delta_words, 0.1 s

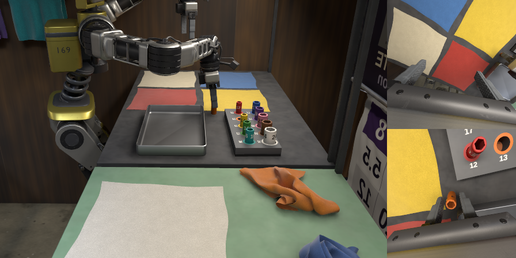R 81 463 1231, 14 99 0, 2 0 -100, 36. L -21 264 1487, 0 100 0, 27 0 -96, 110. Base. Camera 507, 1 42 91, 100 -1 0

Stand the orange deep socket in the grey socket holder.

R right 0 close 36 B500500500
